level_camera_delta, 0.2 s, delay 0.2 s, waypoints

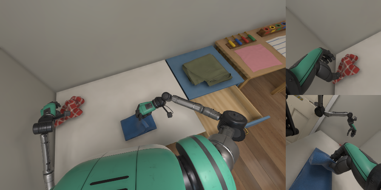R -88 809 315, -43 89 -15, -84 -45 -29, 5, tips 15 32 124, 22 52 126, 2 52 128, -13 49 122, -28 49 109. L -553 690 330, -17 94 29, 47 34 -82, 47, tips 15 -16 125, 21 -77 125, 4 -78 125, -13 -78 122, -28 -80 109. Base. Camera 1714, -8 86 51, 100 9 0

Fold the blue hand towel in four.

R535550515500500500495t506541479i496473487m503484490r501498499l500500500 L500500500500500500499t500501500i500500500m500500500r499501501l500500500 B500500500
